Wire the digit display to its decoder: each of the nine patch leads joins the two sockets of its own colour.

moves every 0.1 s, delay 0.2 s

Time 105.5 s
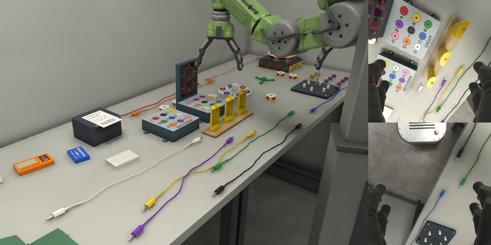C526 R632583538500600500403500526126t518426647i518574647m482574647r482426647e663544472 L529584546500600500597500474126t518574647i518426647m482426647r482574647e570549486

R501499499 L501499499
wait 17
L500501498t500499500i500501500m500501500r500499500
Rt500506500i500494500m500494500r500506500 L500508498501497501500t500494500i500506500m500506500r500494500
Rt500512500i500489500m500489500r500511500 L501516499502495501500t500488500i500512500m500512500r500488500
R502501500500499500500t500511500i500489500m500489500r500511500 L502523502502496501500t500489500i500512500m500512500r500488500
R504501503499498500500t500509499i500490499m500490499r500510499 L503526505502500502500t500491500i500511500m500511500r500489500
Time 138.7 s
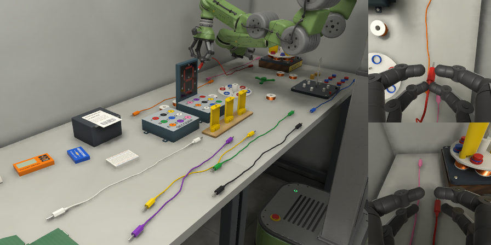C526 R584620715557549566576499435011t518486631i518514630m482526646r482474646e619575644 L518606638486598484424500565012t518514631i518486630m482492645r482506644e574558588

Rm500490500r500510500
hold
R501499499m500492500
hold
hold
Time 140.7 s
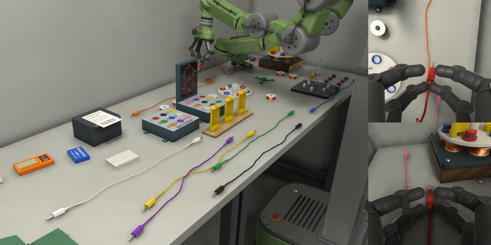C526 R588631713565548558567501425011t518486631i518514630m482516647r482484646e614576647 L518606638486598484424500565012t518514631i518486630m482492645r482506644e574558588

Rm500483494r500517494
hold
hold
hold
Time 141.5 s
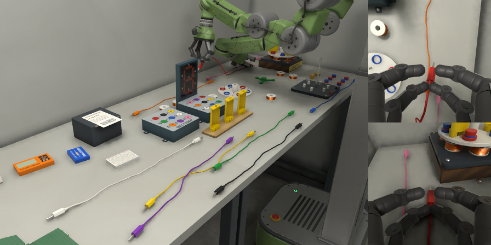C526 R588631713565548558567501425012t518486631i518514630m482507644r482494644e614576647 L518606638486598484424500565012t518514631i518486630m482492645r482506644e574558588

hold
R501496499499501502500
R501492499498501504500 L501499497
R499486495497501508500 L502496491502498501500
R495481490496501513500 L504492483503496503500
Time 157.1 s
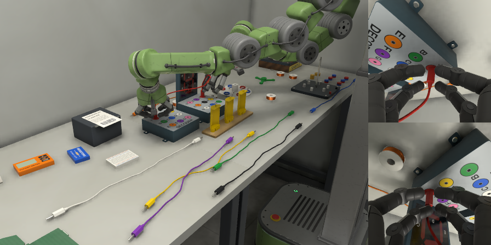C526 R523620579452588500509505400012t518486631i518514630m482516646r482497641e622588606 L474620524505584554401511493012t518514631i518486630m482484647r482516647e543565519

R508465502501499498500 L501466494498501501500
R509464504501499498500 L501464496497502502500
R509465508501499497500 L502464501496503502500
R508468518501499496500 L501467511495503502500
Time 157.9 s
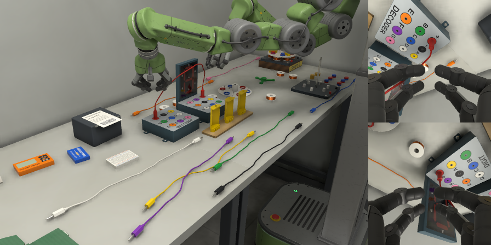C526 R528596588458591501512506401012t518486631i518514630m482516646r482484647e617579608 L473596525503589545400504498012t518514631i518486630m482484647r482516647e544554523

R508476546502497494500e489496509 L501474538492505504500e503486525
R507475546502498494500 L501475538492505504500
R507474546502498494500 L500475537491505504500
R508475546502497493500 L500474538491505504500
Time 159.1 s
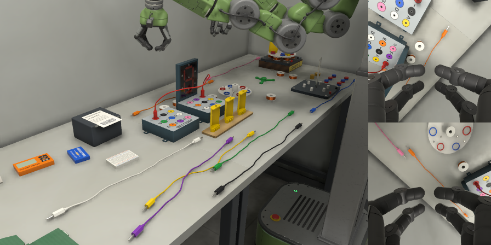C526 R535574628474596503521509403012t518486631i518514630m482516646r482484647e614559625 L472574558495598519401492514012t518514631i518486630m482484647r482516647e547541546

hold
hold
hold
hold
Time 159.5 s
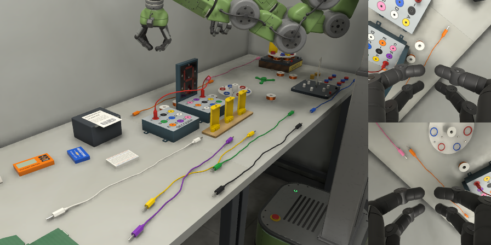C526 R535574629474596503521509403012t518486631i518514630m482516646r482484647e614559625 L472574559495598519401492514012t518514631i518486630m482484647r482516647e548541546

hold
L502498501 B500499500
B502490501
B506476502
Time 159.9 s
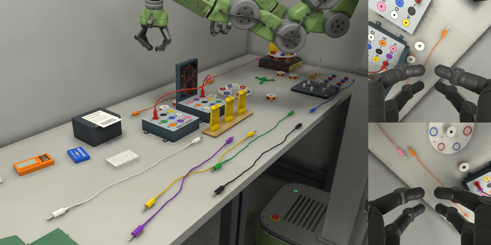C526 R535574629474596503521509403012t518486631i518514630m482516646r482484647e614559625 L472574558495598519401492514012t518514631i518486630m482484647r482516647e548541546

B510462504
B512456504
B511458504
B507470502
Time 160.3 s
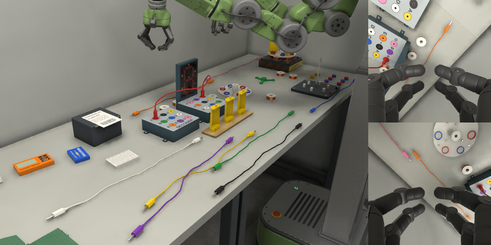C526 R538574635474597504522510403012t518486631i518514630m482516646r482484647e617559634 L476574564495598520401492513012t518514631i518486630m482484647r482516647e552541554

B503487501
hold
hold
hold
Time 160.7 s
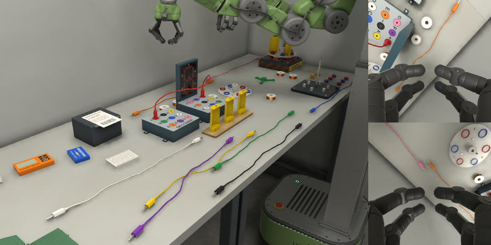C526 R545574651473596502523508403012t518486631i518514630m482516646r482484647e622559646 L483572581494598518401492513012t518514631i518486630m482484647r482516647e557541566

hold
hold
hold
hold
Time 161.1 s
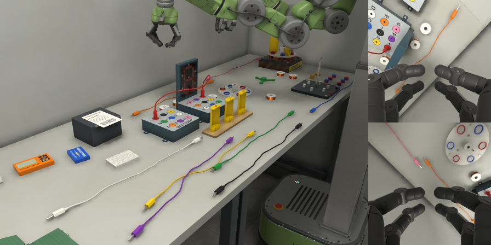C526 R542574646474597504523510403012t518486631i518514630m482516646r482484647e622559645 L481574575495598520401492512012t518514631i518486630m482484647r482516647e557541565

hold
hold
R505501511501499498500 L503502509497502502500
R511504526501498496500 L507504521494504504500
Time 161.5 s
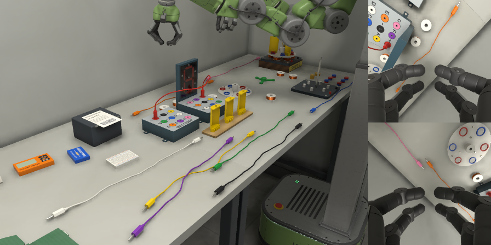C526 R543574648474596503523509403012t518486631i518514630m482516646r482484647e622559645 L482573577494598519401492512012t518514631i518486630m482484647r482516647e557541565

R516507539501497495500 L510507533491507506500
R519508546502496493500 L510509538488508507500
R519508548503496492500 L510511539487508507500
R518508546504496492500 L510512538488509507500
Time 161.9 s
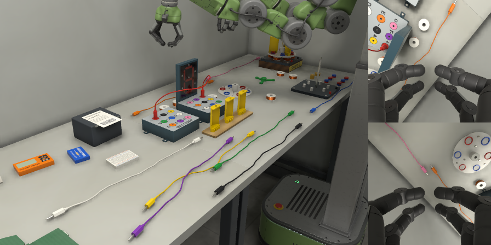C526 R546576657479598504526509404012t518486631i518514630m482516646r482484647e624557649 L483576584490599512403488519012t518514631i518486630m482484647r482516647e560545571

R518508546504496492500 L510512538488509507500
R519508547503496492500 L510512538488509507500
R519509547503496492500 L511512539488509507500
R519509547503496493500 L511512540488508508500
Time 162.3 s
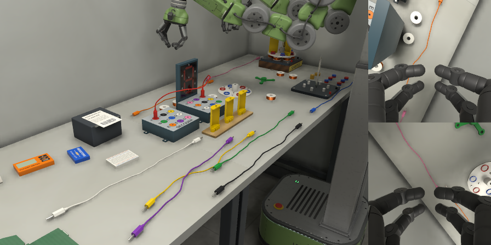C526 R555580678490599507533510406012t518486631i518514630m482516646r482484647e627553657 L487581601480598495408483534012t518514631i518486630m482484647r482516647e567551582

R519508547503496493500 L512512540488508508500
R520508546503497492500 L513513538488509507500
R523508544504496492500 L515513536488509507500
R526509541504496493500 L518513534489508507500
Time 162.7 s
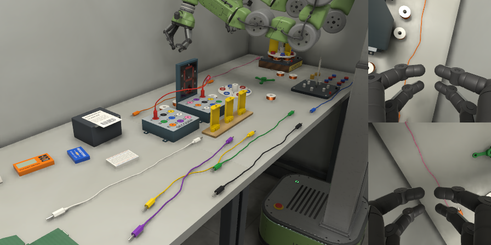C526 R563584698501600510540508409012t518486631i518514630m482516646r482484647e629550664 L491587618467593481415480549012t518514631i518486630m482484647r482516647e573557592

R530509539503496493500 L523513531489508507500
R533509537503497493500e510499512 L526513529490508507500
R534509536503497494500e510501510 L527514528490508507500
R534509535503496494500e509504510 L527514528489507506500
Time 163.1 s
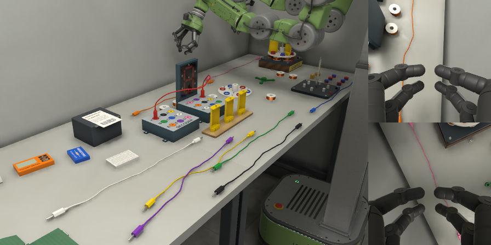C526 R574588717512598514546507412012t518486631i518514630m482516646r482484647e631549671 L498592632455584470424482563012t518514631i518486630m482484647r482516647e580562600

R534510535503496493500e508505511 L527514528489507506500
R533509536503497493500e508504511 L526514528490508506500
R534510536503497493500 L526515528490508506500
R534509535504496493500 L527514527489508506500
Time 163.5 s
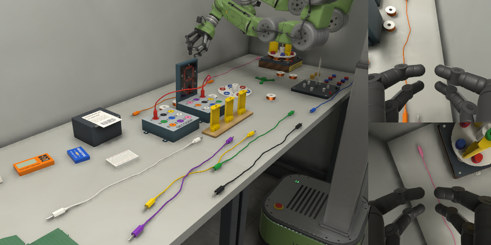C526 R589592733520596519551505414012t518486631i518514630m482516646r482484647e636550675 L509598645443574463434485574012t518514631i518486630m482484647r482516647e589566605

R531508532504496492500 L526515525489508507500
R528507528503496492500e502511511 L523517522489508507500e507503508
R521505522503496493500e500508507 L518520518489508507500e510505514
R514503515503496493500e499505505 L513521513489508506500e505504508
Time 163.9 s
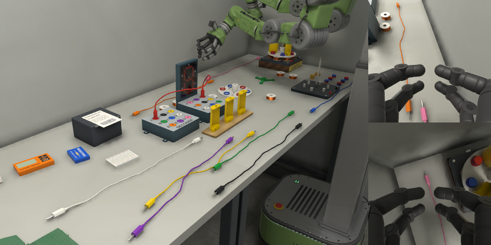C526 R604597749530592524556503418012t518486631i518514630m482516646r482484647e640553680 L521605657432561460444492583012t518514631i518486630m482484647r482516647e596569611

R507500507502498495500 L507513506494505504500
L502504501
R500499498501500500500
hold
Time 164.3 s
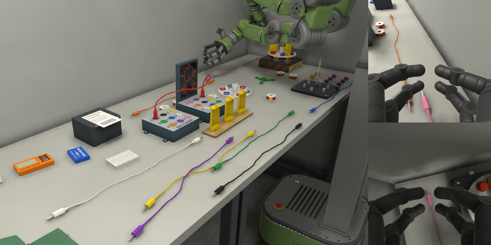C526 R611598757537589528561500420012t518486631i518514630m482516646r482484647e640555683 L526612663422548459454500589012t518514631i518486630m482484647r482516647e600570616

hold
hold
hold
R501499498 L500500498
R501498496 L499500496
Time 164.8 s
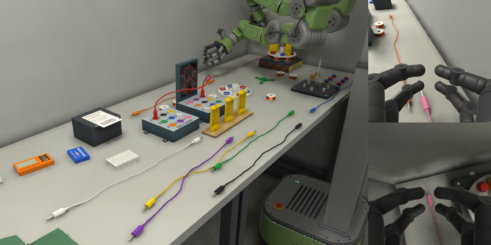C526 R611598757537588528561500420012t518486631i518514630m482516646r482484647e640555683 L526612663422549460454500589012t518514631i518486630m482484647r482516647e600570616

L499500496
hold
L500499499500500500500
hold
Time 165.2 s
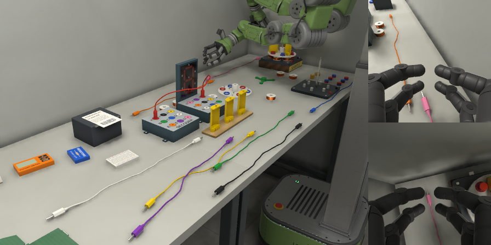C526 R611598756537588528561500420012t518486631i518514630m482516646r482484647e640555682 L526612662422549460454500589012t518514631i518486630m482484647r482516647e599571615

L501500499
L503505500
L506511502
L509518504
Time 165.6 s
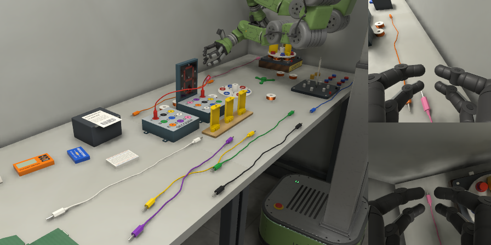C526 R611598756537588528561500420012t518486631i518514630m482516646r482484647e640555682 L526613663422549460454500589012t518514631i518486630m482484647r482516647e599571615

L511522505500501500500
L511521505
L509519504
L507517503
